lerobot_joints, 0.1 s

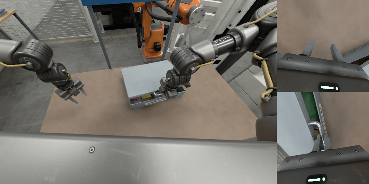R joints 102 20 -113 131 -68 -15 90, 423 -138 989, 19 6 -98, -93 -31 -20, 10. L joints 112 56 -124 135 -70 -2 43, 373 354 1002, 0 0 -100, 85 -53 0, 55. Torso joints 810. Base. Head 2 58. Camera 119 3 1491, 53 2 -85, 4 -100 0
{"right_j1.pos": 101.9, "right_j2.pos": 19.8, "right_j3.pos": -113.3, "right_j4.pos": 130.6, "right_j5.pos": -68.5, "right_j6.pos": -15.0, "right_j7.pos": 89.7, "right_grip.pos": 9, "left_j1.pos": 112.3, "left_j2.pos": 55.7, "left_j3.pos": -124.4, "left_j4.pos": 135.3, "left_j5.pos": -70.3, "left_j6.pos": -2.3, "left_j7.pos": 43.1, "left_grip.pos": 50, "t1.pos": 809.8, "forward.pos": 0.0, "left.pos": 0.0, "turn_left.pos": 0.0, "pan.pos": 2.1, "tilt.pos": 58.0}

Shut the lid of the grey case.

{"right_j1.pos": 98.6, "right_j2.pos": 19.9, "right_j3.pos": -114.5, "right_j4.pos": 129.8, "right_j5.pos": -68.0, "right_j6.pos": -18.6, "right_j7.pos": 89.1, "right_grip.pos": 6, "left_j1.pos": 112.3, "left_j2.pos": 55.7, "left_j3.pos": -124.4, "left_j4.pos": 135.2, "left_j5.pos": -70.2, "left_j6.pos": -2.2, "left_j7.pos": 43.1, "left_grip.pos": 50, "t1.pos": 809.8, "forward.pos": 0.0, "left.pos": 0.0, "turn_left.pos": 0.0, "pan.pos": 2.2, "tilt.pos": 58.1}
